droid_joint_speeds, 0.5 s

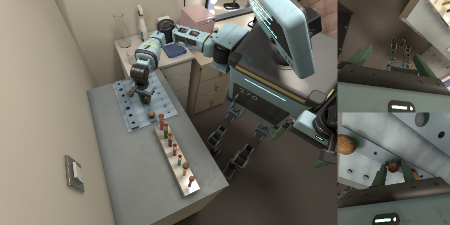R joints 103 86 -87 110 87 -83 5, 397 -481 42, -1 0 -100, 33 -94 -1, 38. L joints 147 43 -82 114 126 -106 78, 362 180 342, 0 0 -100, 0 -100 0, 110. Torso joints 428. Base. Camera 758 58 818, -41 -40 -82, -69 73 -1

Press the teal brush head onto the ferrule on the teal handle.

[0.00, 0.00, 0.00, 0.00, 0.00, 0.00, 0.00, 1.00, 0.00, 0.00, 0.00, 0.00, 0.00, 0.00, 0.00, 0.00, 0.000, 0.000, 0.000, 0.000]
